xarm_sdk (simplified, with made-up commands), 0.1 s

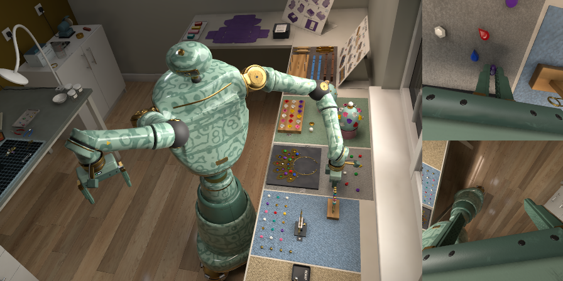R 362 -448 584, 0 0 -100, 0 -100 0, 110. L 377 441 26, 0 0 -100, 72 -69 0, 11. Base. Camera 1184 -343 1397, -70 21 -68, 43 89 -16
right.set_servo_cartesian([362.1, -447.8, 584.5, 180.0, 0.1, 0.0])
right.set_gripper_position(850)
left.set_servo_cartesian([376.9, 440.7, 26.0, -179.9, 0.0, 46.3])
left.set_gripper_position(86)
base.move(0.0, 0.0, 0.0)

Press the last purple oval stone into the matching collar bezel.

right.set_servo_cartesian([361.6, -448.1, 584.5, 180.0, 0.1, 0.0])
left.set_servo_cartesian([362.5, 432.2, 39.5, -180.0, 0.0, 46.3])
left.set_gripper_position(2)
